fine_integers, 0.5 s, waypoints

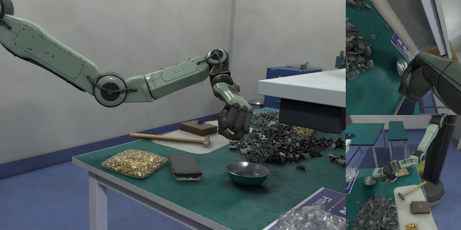R 768 -96 80, -25 -27 -93, 50 -86 11, 0, tips 22 48 128, 25 64 130, 8 53 78, -14 51 69. Camera 554 -1070 370, 5 97 -22, 100 -4 4
76787,-9650,7971,28134,7277,-4663,0,2224,4769,12838,2502,6372,13043,835,5348,7807,-1361,5073,6894

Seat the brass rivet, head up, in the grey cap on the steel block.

75803,1191,7672,28919,7344,-2578,0,2299,5110,12653,2529,6095,12919,834,5353,7801,-1356,4997,6939
